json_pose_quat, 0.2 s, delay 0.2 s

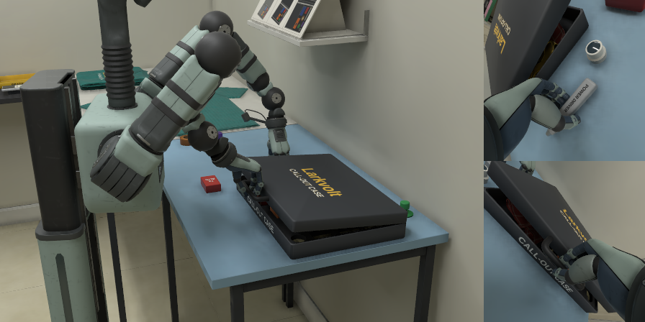R 339 11 882, 9 2 -100, 96 26 9, 1, tips 13 30 105, 18 44 105, 3 44 105, -11 43 103. L 436 338 818, -8 31 -95, -23 92 32, 34, tips 12 -15 104, 17 -61 104, 3 -62 105, -11 -63 102. Base. Camera 256 -1297 1484, 5 93 -37, 100 -6 -2
{"right": {"position": [0.339, 0.011, 0.882], "rotation": [0.031, 0.607, 0.793, 0.036], "gripper": 0.001, "thumb": [0.013, 0.030, 0.105], "index": [0.018, 0.044, 0.105], "middle": [0.003, 0.044, 0.105], "ring": [-0.011, 0.043, 0.103]}, "left": {"position": [0.436, 0.338, 0.818], "rotation": [0.021, 0.123, -0.979, -0.161], "gripper": 0.034, "thumb": [0.012, -0.015, 0.104], "index": [0.017, -0.061, 0.104], "middle": [0.003, -0.062, 0.105], "ring": [-0.011, -0.063, 0.102]}, "base": [0.000, 0.000, 0.000]}

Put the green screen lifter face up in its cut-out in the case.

{"right": {"rotation": [0.031, 0.607, 0.793, 0.035], "gripper": 0.000, "thumb": [0.013, 0.031, 0.105], "index": [0.018, 0.043, 0.105], "middle": [0.003, 0.043, 0.105], "ring": [-0.011, 0.041, 0.102]}, "left": {"position": [0.436, 0.337, 0.819], "gripper": 0.041, "index": [0.018, -0.073, 0.106], "middle": [0.003, -0.066, 0.106]}}
